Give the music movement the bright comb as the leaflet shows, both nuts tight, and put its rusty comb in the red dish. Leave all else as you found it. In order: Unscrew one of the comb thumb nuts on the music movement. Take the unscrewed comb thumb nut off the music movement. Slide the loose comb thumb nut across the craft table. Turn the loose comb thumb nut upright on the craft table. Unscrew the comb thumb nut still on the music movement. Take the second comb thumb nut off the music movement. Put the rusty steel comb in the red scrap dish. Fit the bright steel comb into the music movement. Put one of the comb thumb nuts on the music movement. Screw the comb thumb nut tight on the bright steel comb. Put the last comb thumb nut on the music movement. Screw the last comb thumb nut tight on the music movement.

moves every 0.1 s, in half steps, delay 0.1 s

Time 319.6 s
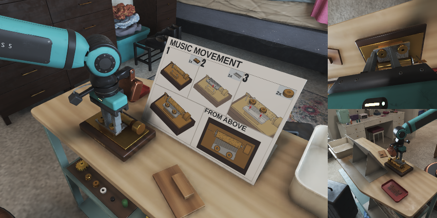C539 R461623373500600500417500556034

R497498499500354500500
R498498501500354500500
R498498500500352500500
R498498500500352500500
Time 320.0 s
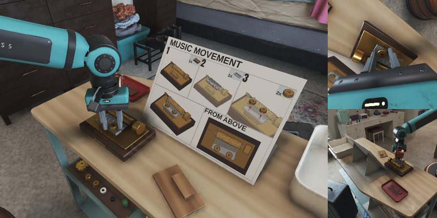C539 R461623373500600500402500481034

R498498499500352500500
R498496499500360500500
R500496500500398500500
hold
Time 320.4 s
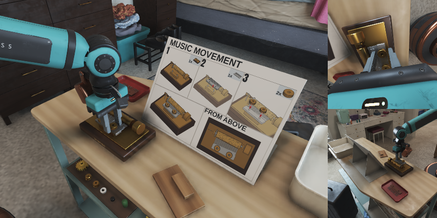C539 R461623373500600500444500417034

R498498501500476500500
hold
hold
R497498499500500500467
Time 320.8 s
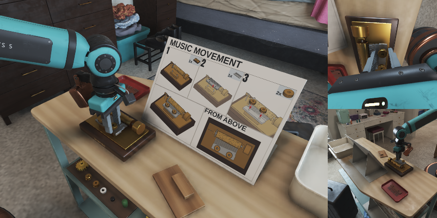C539 R462623373500600500459500409034

hold
hold
hold
R498498501500508500500
R498498501500542500500
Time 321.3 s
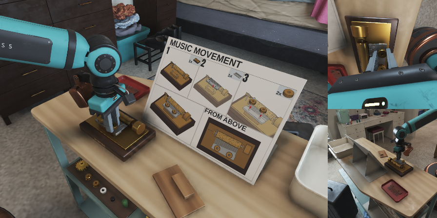C539 R461624373500600500459500409023

R498498501500584500500
R497498499500616500500
R497498499500632500500
R499498499500638500500
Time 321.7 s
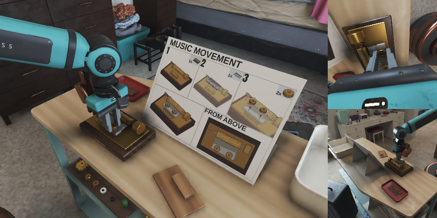C539 R461624373500600500425500434023

R498498499500640500500
R498498499500640500500
R498498500500640500500
R498498500500642500500
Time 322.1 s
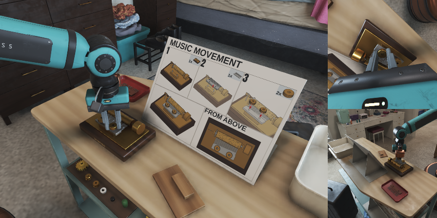C539 R462624373500600500400500494023

R498498498500642500500
R497498499500642500500
R497498499500640500500
R497498500500640500500
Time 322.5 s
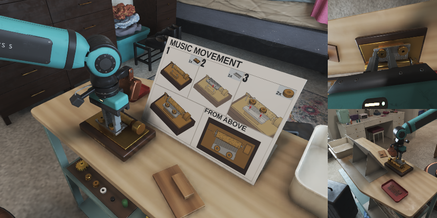C539 R462624373500600500424500565023

R496498499500640500500
R496498500502640501500
R496498501502640501500
R496498500500640502500
